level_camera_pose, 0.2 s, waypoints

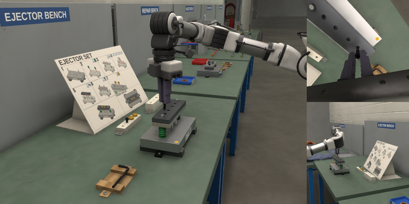R 30 267 808, 1 100 0, 59 0 -81, 12. Base. Camera 435, -1 32 95, 100 2 0
R507567452501600500559500419012 B500500500

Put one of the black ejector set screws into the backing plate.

R508568452501600500559499419000
